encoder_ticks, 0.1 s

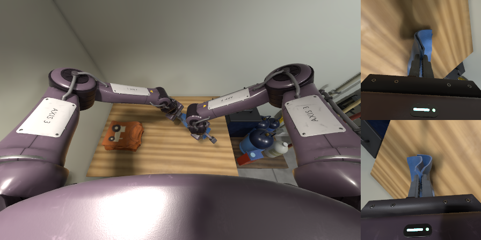R joints 87 14 -127 98 -68 -29 127, 452 -134 577, 33 -27 -90, -69 59 -43, 5. L joints 85 15 -124 78 -31 -8 23, 572 7 578, 32 -27 -91, 69 -59 42, 5. Torso joints 940. Base. Head 0 58. Camera 127 0 1237, 53 0 -85, 0 -100 0
3038,2212,602,3164,1277,1716,3497,5,3014,2220,635,2932,1692,1954,2309,5,940,0,0,2048,2048,2708

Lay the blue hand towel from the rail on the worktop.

2985,2145,593,3137,1245,1672,3568,0,2975,2285,627,2990,1763,1892,2262,2,941,0,0,2048,2048,2707
